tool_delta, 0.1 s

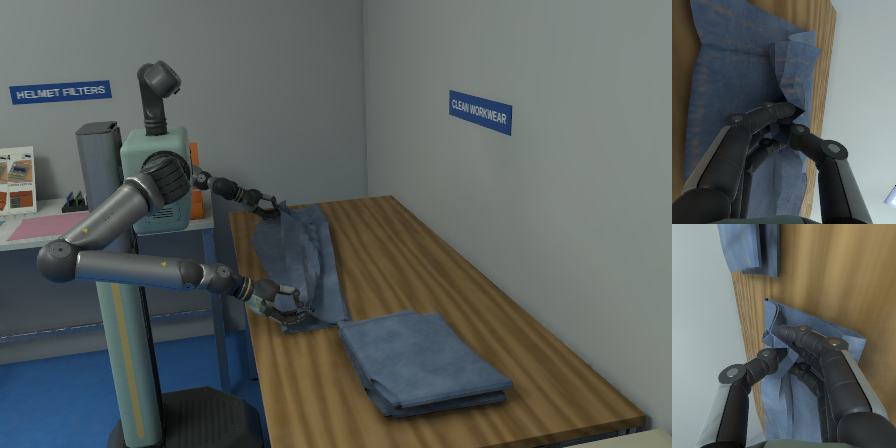R -122 715 1438, 84 51 20, -47 86 -19, 0, tips 0 -5 142, 23 2 143, 0 13 147, -23 3 144. L -264 709 2309, 85 50 18, 51 -86 -2, 0, tips 0 3 142, 23 2 142, 0 -13 148, -23 -1 144. Base. Camera 1558, -1 32 95, 100 5 0

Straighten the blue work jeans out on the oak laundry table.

R500500496496500500499t500515492i500496498m500485494r500496498 L500494486504500500501t500486492i500501499m500517493r500504498 B500500500
